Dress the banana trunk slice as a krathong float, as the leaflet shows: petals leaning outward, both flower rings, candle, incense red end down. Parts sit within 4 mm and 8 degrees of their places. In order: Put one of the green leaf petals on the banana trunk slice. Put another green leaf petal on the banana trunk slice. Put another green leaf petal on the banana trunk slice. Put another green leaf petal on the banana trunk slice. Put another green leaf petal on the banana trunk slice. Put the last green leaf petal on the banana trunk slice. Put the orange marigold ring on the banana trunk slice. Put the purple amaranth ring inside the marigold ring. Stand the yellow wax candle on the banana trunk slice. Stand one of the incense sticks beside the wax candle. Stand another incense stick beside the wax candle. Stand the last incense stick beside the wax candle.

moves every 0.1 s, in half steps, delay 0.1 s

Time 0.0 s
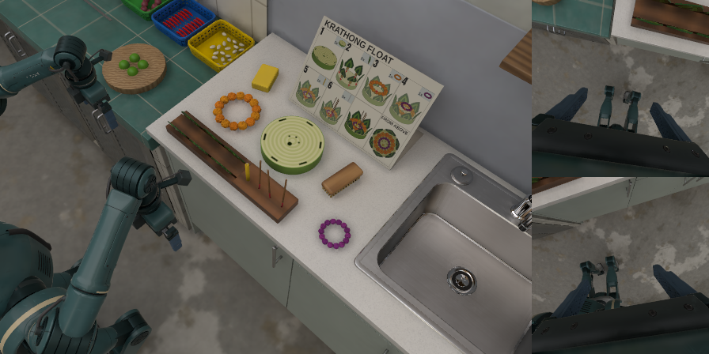C559 R443724352499600500572500430110e414704292 L390737443501600500572499430110e323717438

hold
R500498500 L500498500
R500490500e500490500 L500490500e500490500
R500480500e500478500 L500480500e500478500
R500470500e500468498 L500470500e498468502
R500462500e500462500 L500462500e500462502
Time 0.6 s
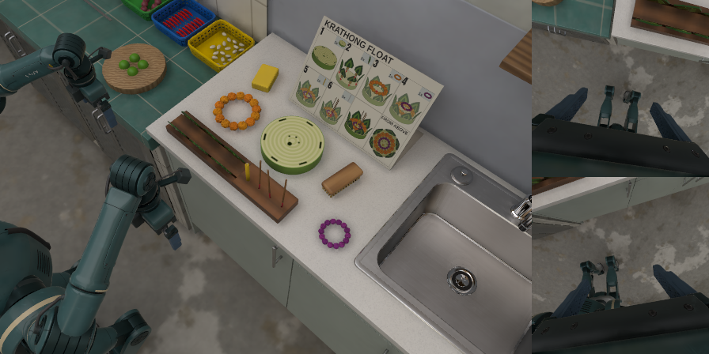C559 R443721352499600500572500430110e414699293 L390734443500600500572500430110e324713438

R500454500e500458502 L500454500e502458498
R500446500e499456506 L500448500e505456493
R500450500e497456506 L500448500e503456494
R500460500e500460500 L500458500e500458500
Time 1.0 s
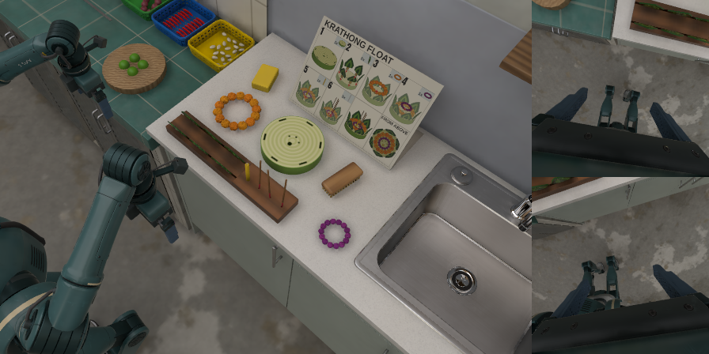C559 R443710352500600500572500430110e413690294 L390723443500600500572499430110e324703437

R500460500e500460500 L500460500e500460500
R500460500e500460500 L500462500e500460500
R500464500e500462498 L500462500e498462502
R500462500e502460498 L500460500e500460500
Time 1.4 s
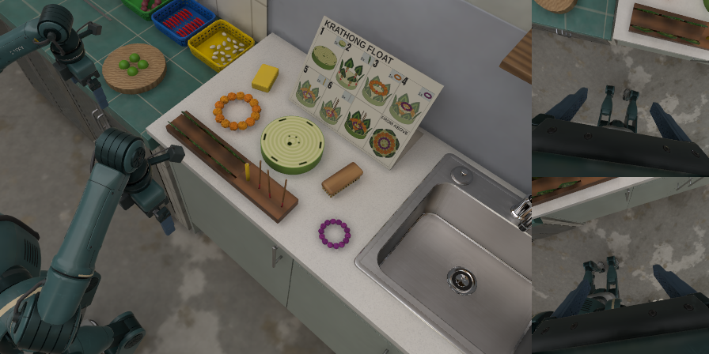C559 R443701352499600500572500430110e413681293 L390714443500600500572500430110e324694437

R500458500e500458500 L500458500e500458500
R500458500e500458500 L500460500e500458500
R500458500e500460500 L500460500e500460500
R500462500e500460498 L500462500e500460502
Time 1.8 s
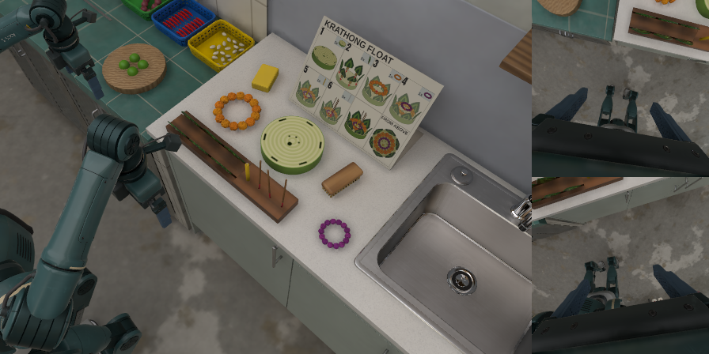C559 R443692352499600500572500430110e413672293 L390705443500600500572500430110e324685437

R500462500e500460500 L500460500e500460500
R500460500e500460500 L500458500e500460500
R500458500e500460500 L500460500e500460500
R500460500e500460500 L500462500e500460500
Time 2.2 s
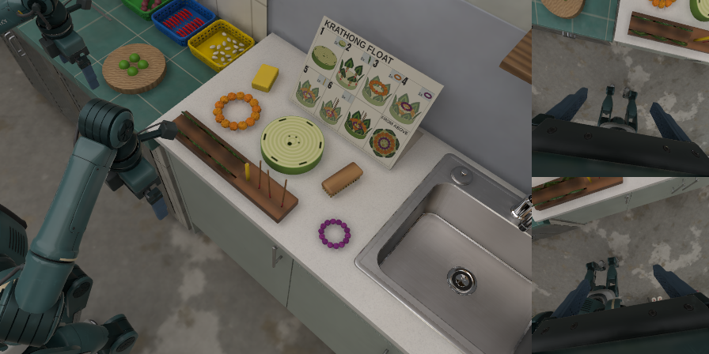C559 R443683352499600500572500430110e413663293 L390696443501600500572499430110e324676437

R500460500e500460500 L500460500e500460500
R500460500e500460500 L500460500e500460500
R500460500e500460500 L500460500e500460500
R500462500e500460500 L500460500e500460500
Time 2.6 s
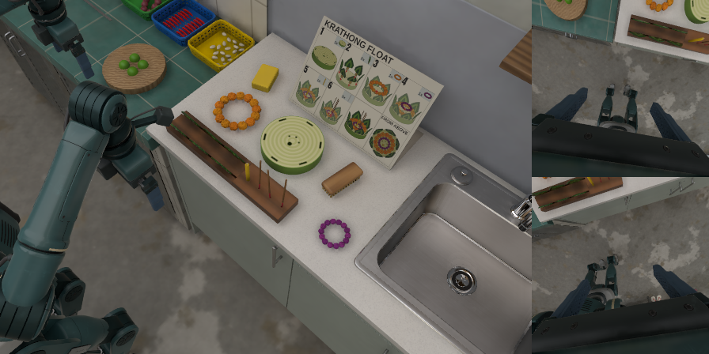C559 R443674352499600500572500430110e413654293 L390687443500600500572500430110e324667437

R500462500e502460498 L500462500e500460502
R500468500e503462494 L500468500e497462506
R500478500e503468494 L500478500e495468507
R500488500e502482496 L500488500e496482504
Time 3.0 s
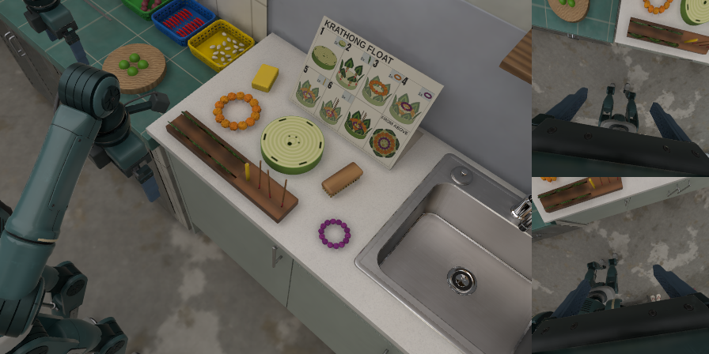C559 R443666352499600500572500430110e414646292 L390680443501600500572500430110e323659438

hold
hold
hold
B501499500
B502496500
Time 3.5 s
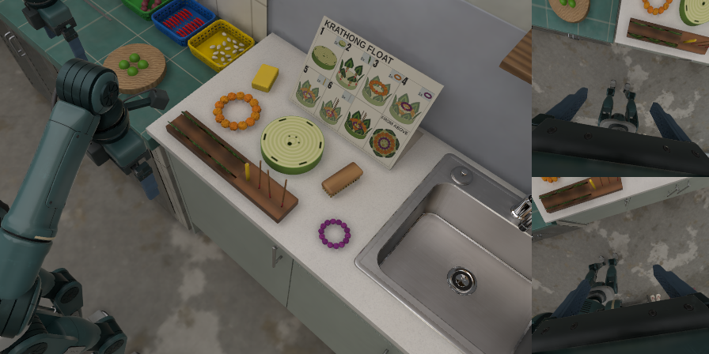C559 R443666352499600500572500430110e414645292 L390679443501600500572499430110e324659438

R502500500 B504493500
B506491501
B508488501
B509485501
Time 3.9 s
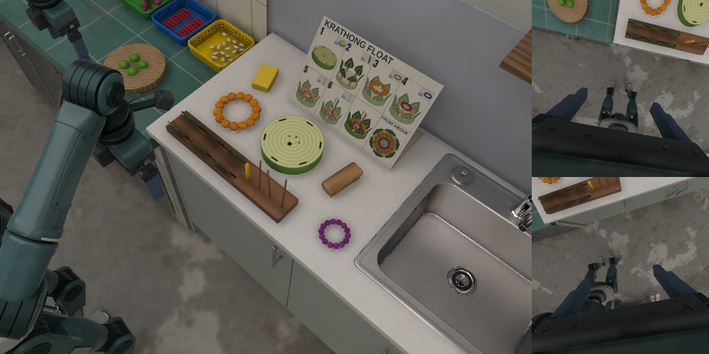C559 R447666352500600500572500430110e419646292 L393679442501600500572499430110e328659437

B511483501
B512481501
B514478502
B515475502
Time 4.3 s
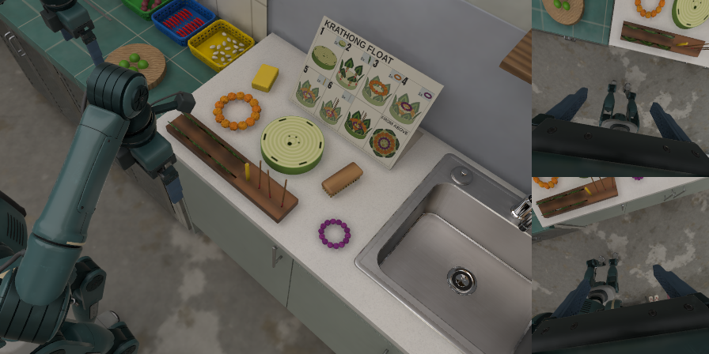C559 R456666350500600500572500430110e429646290 L402679440501600500572499431110e337659435

B517473502
B518472502
B519470502
B520468502
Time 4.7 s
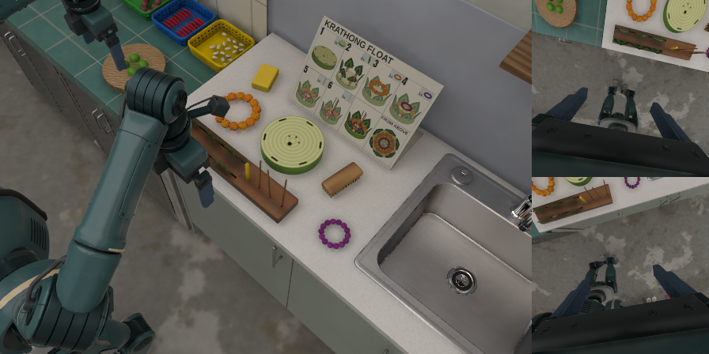C559 R470666348500600500572500431110e443645287 L416679438501600500572499431110e351659432

B521466502
B522465502
B523464502
B524463503
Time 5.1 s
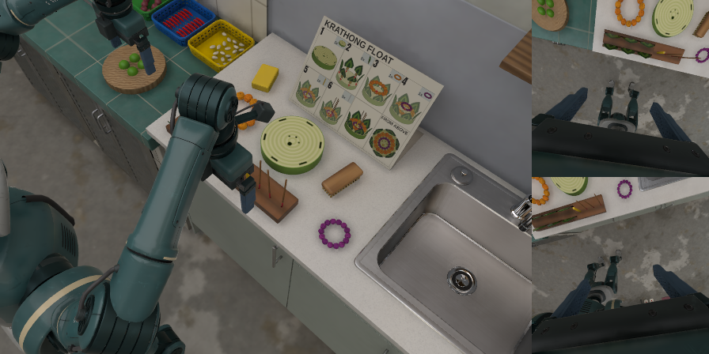C559 R487666345500600500573500431110e461645284 L432679434501600500573499432110e368659428

B524462503
B524461503
B524461502
B525461502
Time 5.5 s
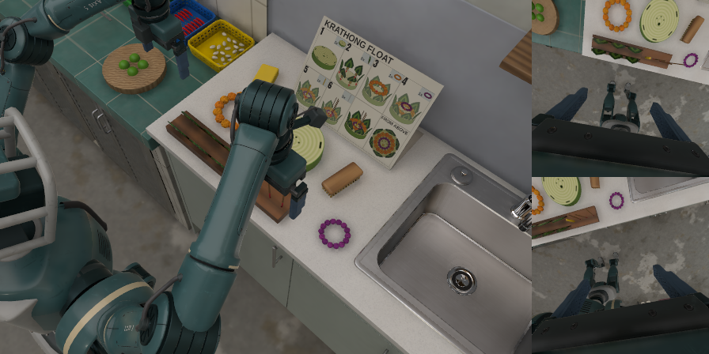C559 R506666342500600500573500432110e482645281 L451679431501600500573499432110e387659424

B525461503
B525461503
B525461503
B524462502
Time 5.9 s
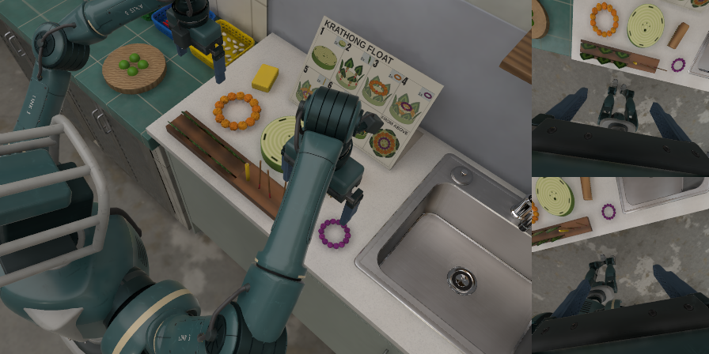C559 R526666339500600500574500433110e502645278 L470679428501600500574499433110e406659420

B523463502
B523463502
B522464503
B521466503
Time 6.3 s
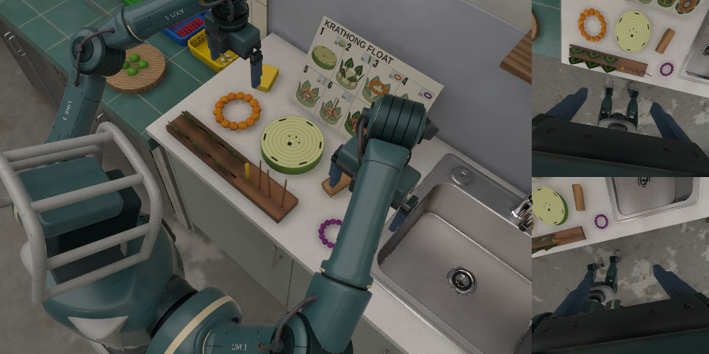C559 R545666337500600500574500433110e521645275 L489679425501600500574499433110e424659417

B521468502
B520470502
B518472502
B517473502
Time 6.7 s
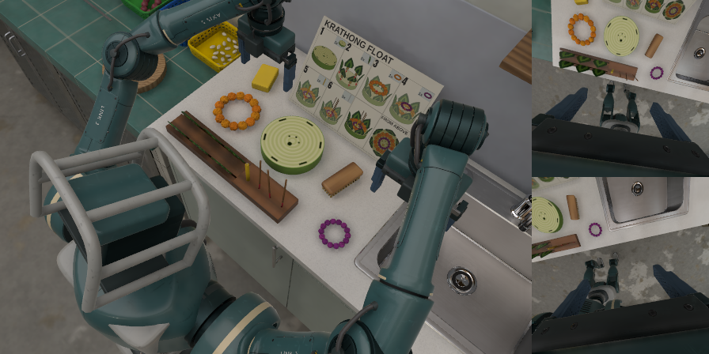C559 R562666335499600500575500434110e537645273 L504679422500600500575500434110e440659414

B515475501
B514477501
B513480501
B511483501
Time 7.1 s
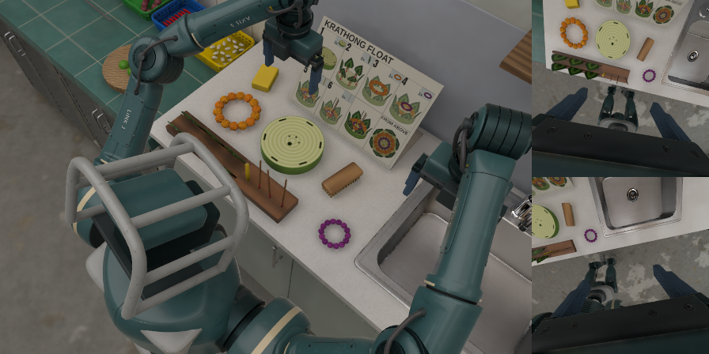C559 R574666333499600500575500434110e549645271 L516679420500600500575500434110e451659412

B509485501
B508487501
B506490501
B504493501
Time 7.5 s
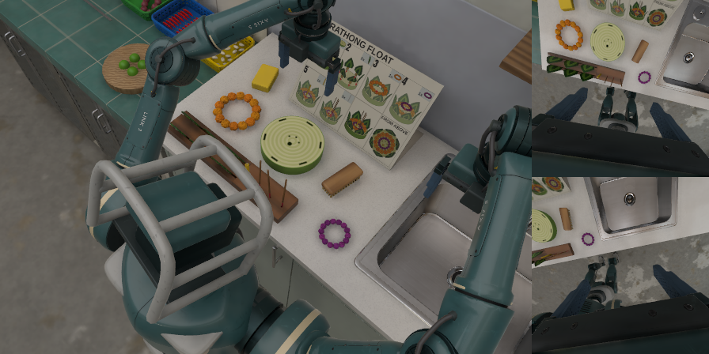C559 R581666332499600500575500434110e556645271 L523679419500600500575500434110e457659411

B503496500
hold
hold
hold
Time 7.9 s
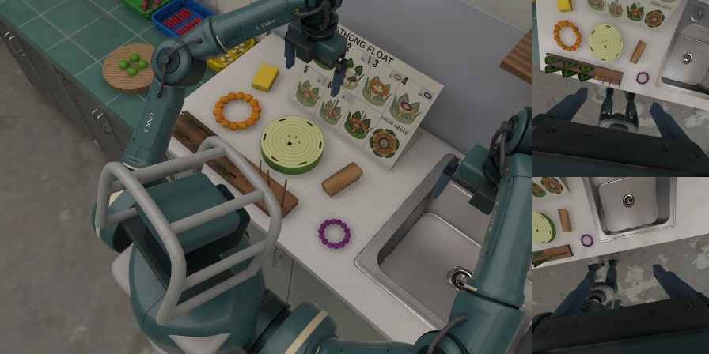C559 R583666332499600500575500434110e557645270 L525679419500600500575500434110e459659411

hold
hold
L498502502500498500460
L487510511502492500460e480496506
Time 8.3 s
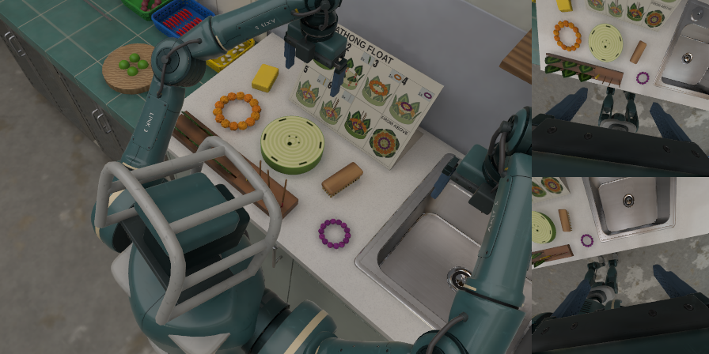C559 R583666332499600500575500434110e557645270 L525679419501600500576500435108e458659411

L472522525502484500460e459490512
L455542551504462500460e437488518
L443560574508440501460e428500525
L438566580510426503460e434510528
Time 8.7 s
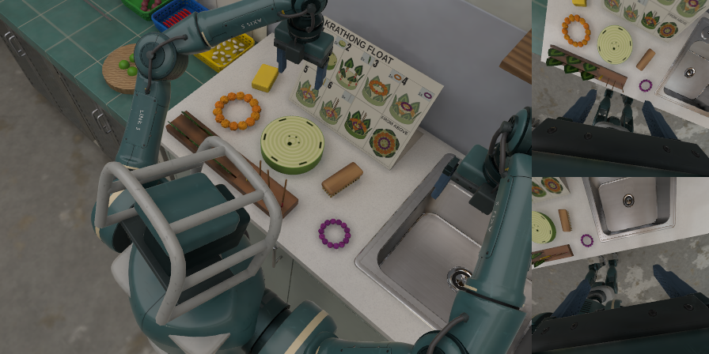C559 R583666332499600500575500434110e557645270 L516688430500600504591502458072e446657415

L439562576510422503460e448512523
L444558568511420505467e461512516
L446554562509418507500e472516519
L447550555507418507500e480518518
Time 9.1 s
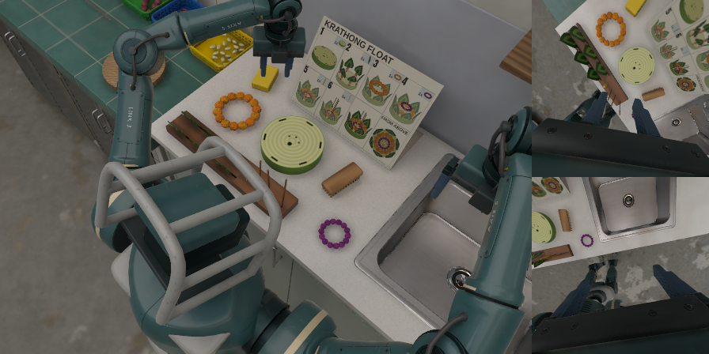C559 R583666332499600500575500434110e557645270 L503701445492599508598507519036e437661419

L447550551507418509500e485516513
L448548545505418512500e491514511
L448544541503418512500e495514513
L447546537501418512500e493518513
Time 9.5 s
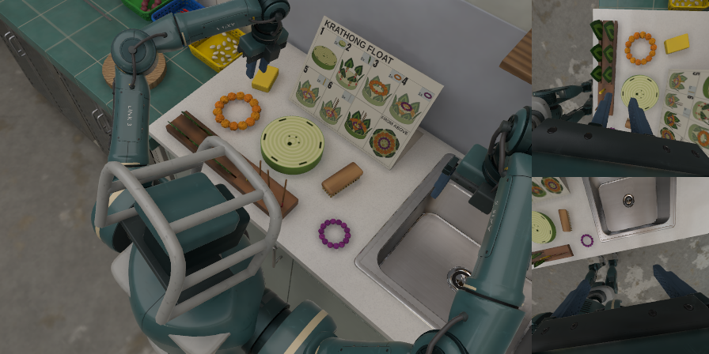C559 R583666332500600500575500434110e557645270 L491712455480598502567512573030e435664422

L449546533501418510500e493522515
L449544531499418510500e488534523
L449544529497418510500e484538526
L450544525495418511500e480538522
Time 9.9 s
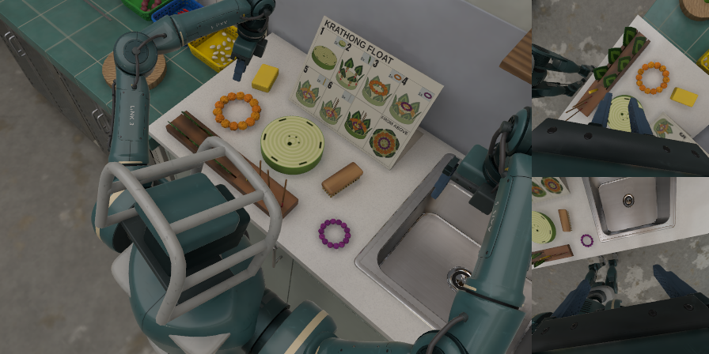C559 R583666332499600500575500434110e557645270 L480722462475596486510517598030e432671427

L450544521493420509500e474540521
L450544519493420507500e462546522
L449544517491418507500
L447546515490418505500e445544513
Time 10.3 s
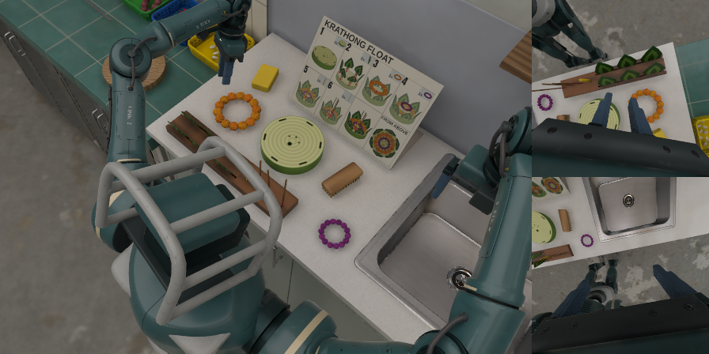C559 R583666332499600500575500434110e557646270 L469732466485593466450522584030e425680431

L447546511490418503500e435544508
L444546507490418501500e424542501
L442546508490418499500e411550493
L440546504490418497500e402552483
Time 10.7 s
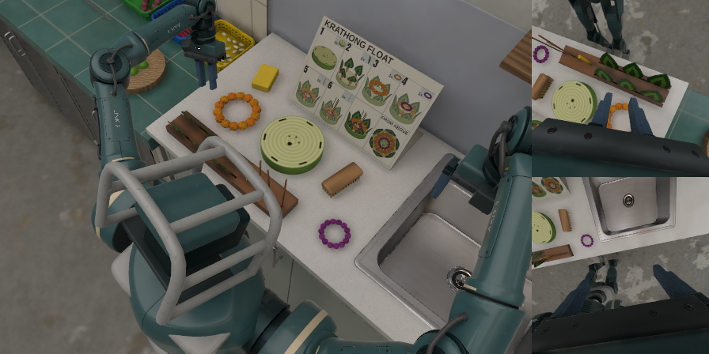C559 R583666332499600500575500434110e557645270 L456742469509590457411527537030e408690432

L436548500490418497500e395556470
L434550498489418495500e391562456
L426554499491418493500e392566444
L418560502493420491500
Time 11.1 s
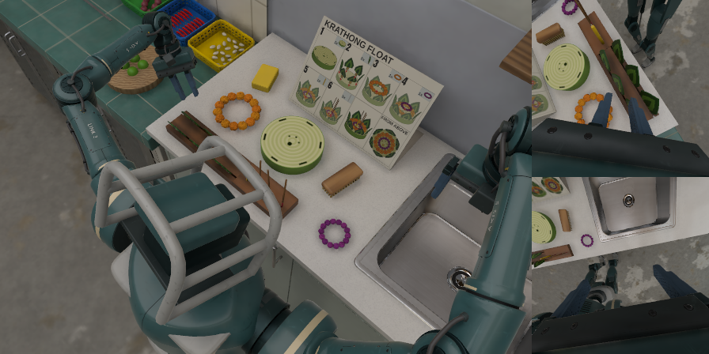C559 R583666332499600500575500434110e557645270 L441753469538585465408531476030e384703422

L412566501495422490500
L418566500495436492500
L430562499497452494500
L456548498500472496500
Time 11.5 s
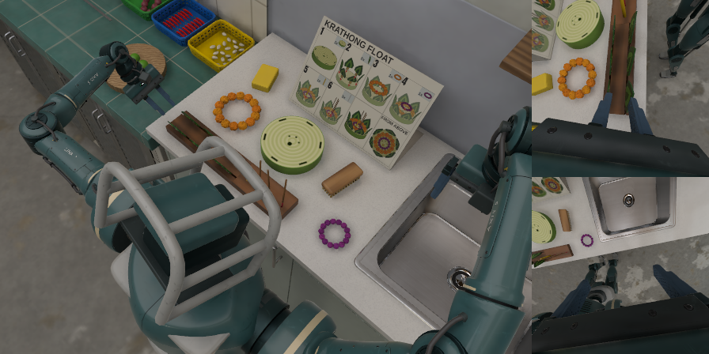C559 R583665332499600500575500434110e557646270 L424768469556581486433535434030e368715406

L480530498500490500500
L494516499
L500504500500500500500
hold
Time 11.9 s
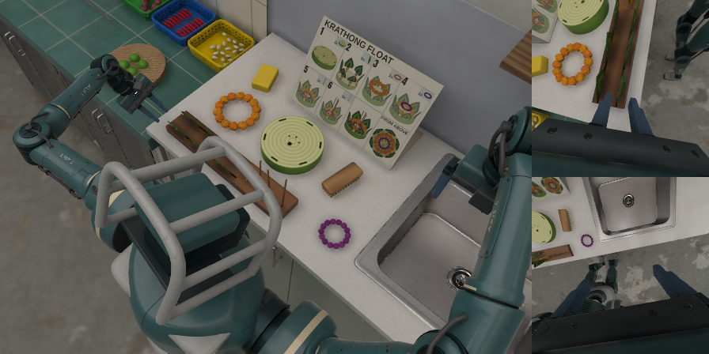C559 R583666332499600500575500434110e557646270 L421772468557581488436535431030e366717404

hold
L510514495
L521528492
L529540491498500500500
L533546491
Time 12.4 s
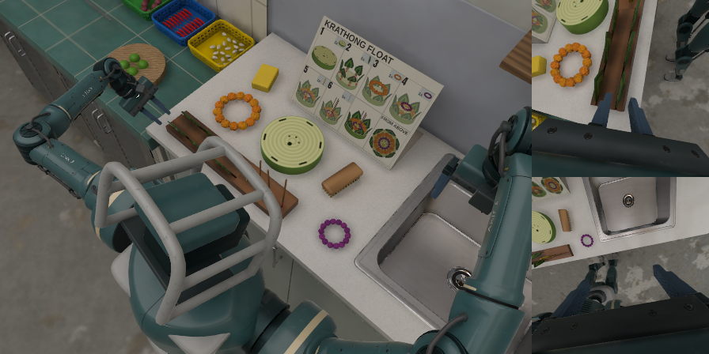C559 R583666332500600500575500434110e557646270 L424776467557581488436535431030e367716406

L531546491e512484521
L529542493e514484521
L523534494e512490517
L516522496
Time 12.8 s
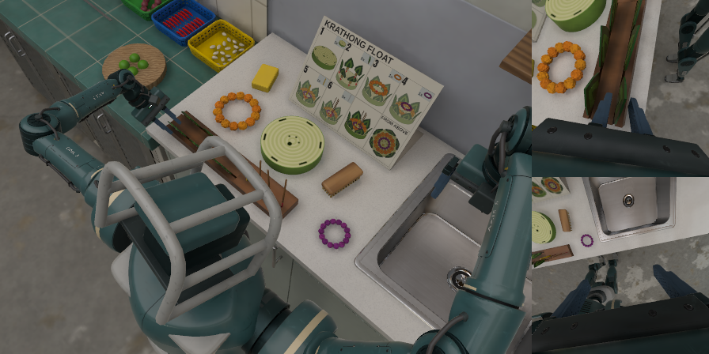C559 R583666332500600500575500434110e557646270 L431785465557581487436534431030e370713410

hold
hold
L500500500
L500500500500500500470
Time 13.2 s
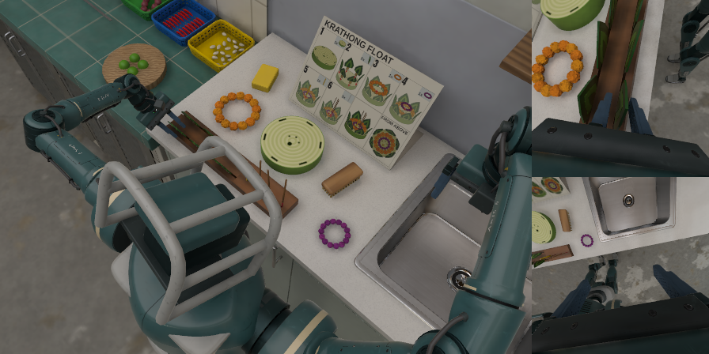C559 R583666332500600500575500434110e557645270 L432787465557581488436534431030e371713410

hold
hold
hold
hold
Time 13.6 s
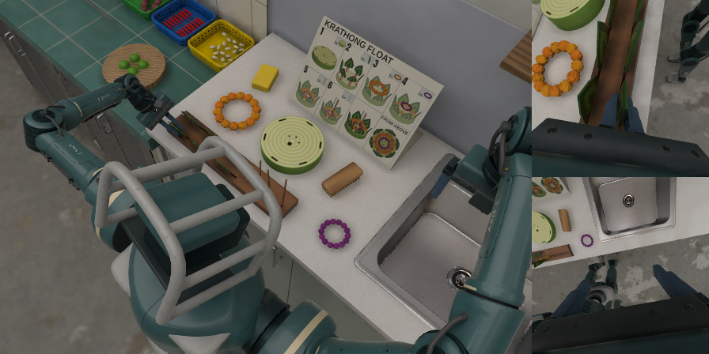C559 R583666332499600500575500434110e557645270 L432787465557581488436534431006e371713410

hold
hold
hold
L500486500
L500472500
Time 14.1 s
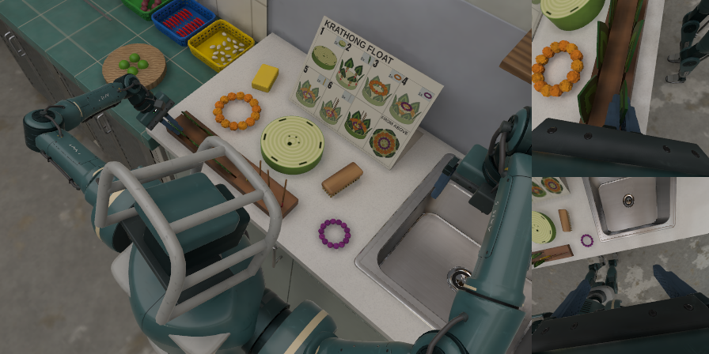C559 R583666332499600500575500434110e557645270 L432786465557581488436534431005e370713410

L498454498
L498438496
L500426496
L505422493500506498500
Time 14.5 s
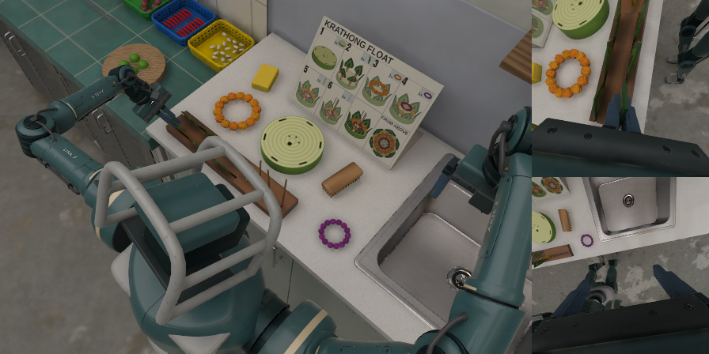C559 R583666332499600500575500434110e557645270 L432773465557581488436534431006e367713406

L529420485500528496500
L554420473502552496500
L575440467504570496500
L585470462503578494500
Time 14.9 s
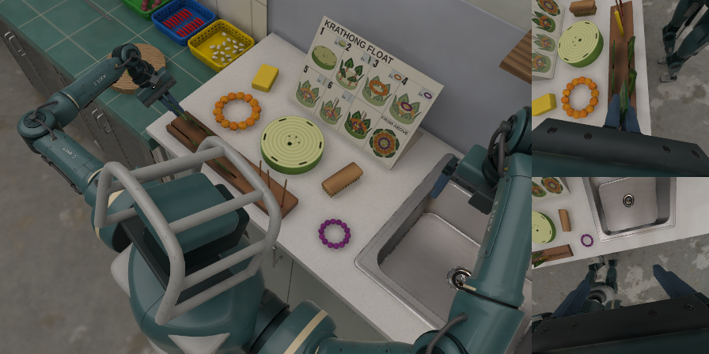C559 R583666332500600500575500434110e557645270 L442757459552580470418537457005e373710413

L583492464505582493500
L575504469507582493500e584474562
L568510471507580493500
L562510476510578495500
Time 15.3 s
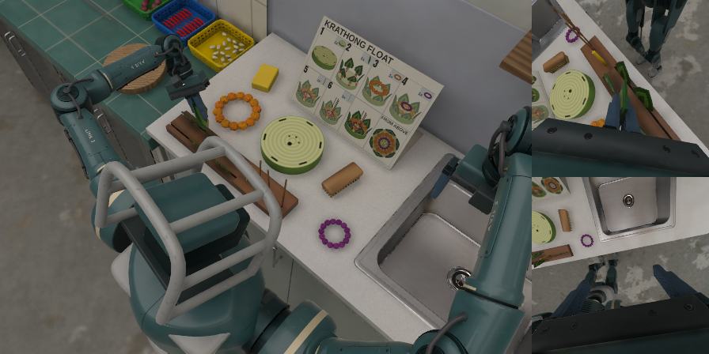C559 R583666332500600500575500434110e557646271 L459757452530580448411542515005e391705427

L558514478512578497500
L557514482514580497500
L555516487514580499500
L555514489514580501500e601486522
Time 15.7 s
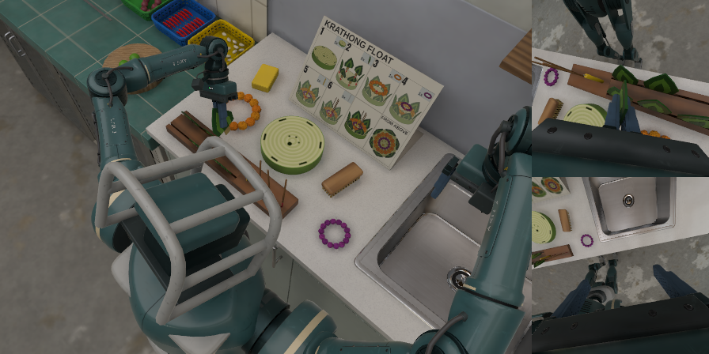C559 R583666332500600500575500434110e557646271 L472760448498585447437540567005e412703435

L556512493514580503500e602482514
L556512497514580503500
L556512499512580503500
L558512500513580505500
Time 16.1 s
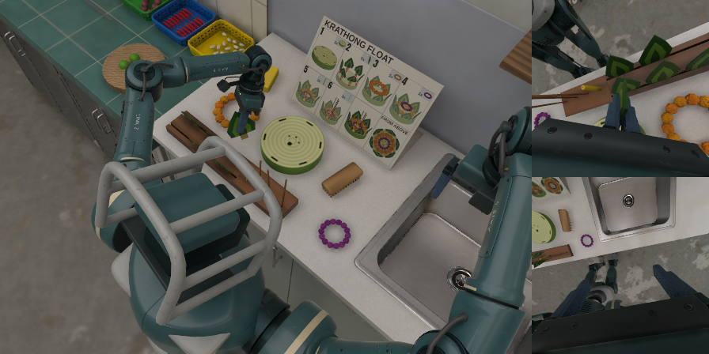C559 R583666332500600500575500434110e557646270 L484763447469589467487531594005e433701437

L560510502513580505500
L563510504513580505500
L565510508511580507500
L569510509509580507500
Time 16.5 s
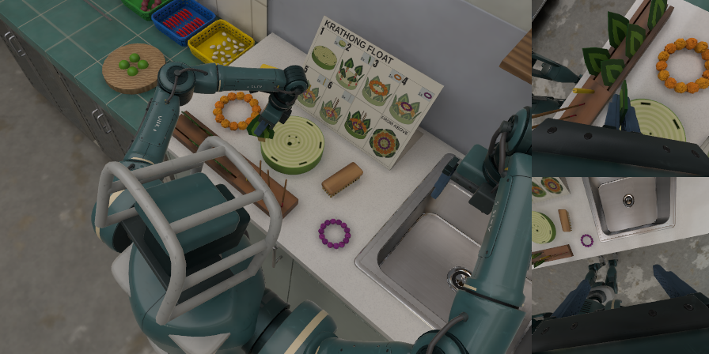C559 R583666332500600500575500434110e557645270 L498765448454589500544523587005e452700433

L573508511507580507500e570492473
L577508511507580507500
L584508512505582508500
L592510513503580508500
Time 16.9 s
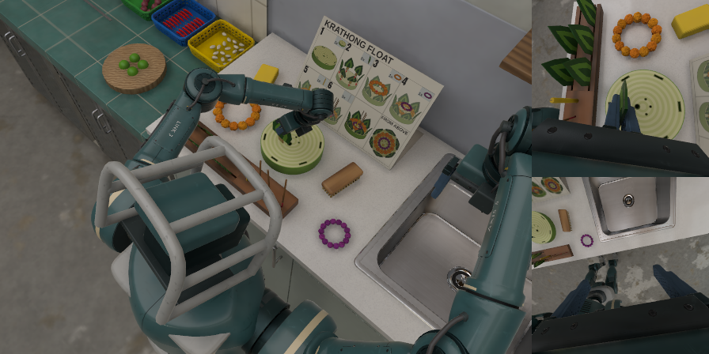C559 R583666332500600500575500434110e557645270 L515767451458585532585524547005e466699427

L602514514503580508500
L608520514501578506500
L601526510500566504500
L585532508500550502500
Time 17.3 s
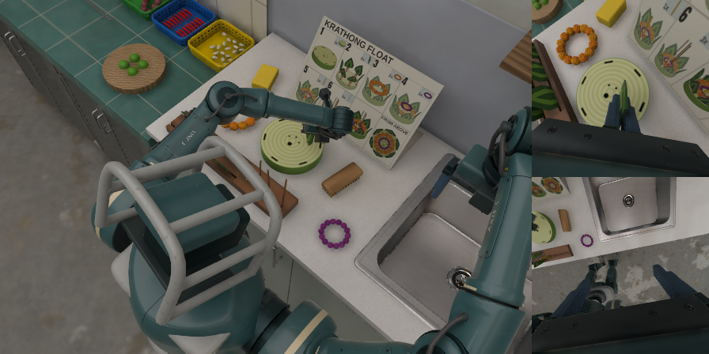C559 R583666332500600500575500434110e557645270 L537771454477583551596529495005e479703420

L553528505500528500500
L522522502
L506512501500502498500
hold
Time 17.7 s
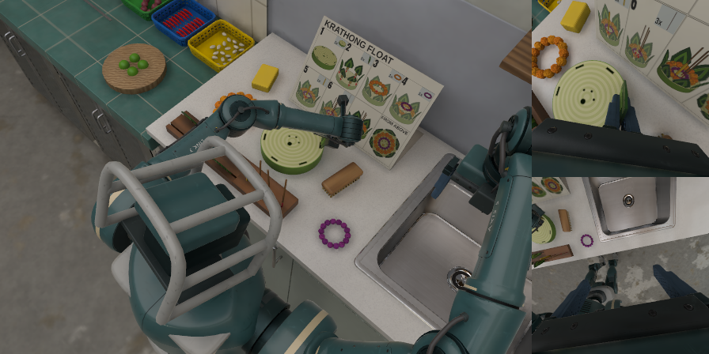C559 R583666332500600500575500434110e557645270 L545776454484582554594530483005e483708416

hold
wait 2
L498504500
L496508500
L496510500
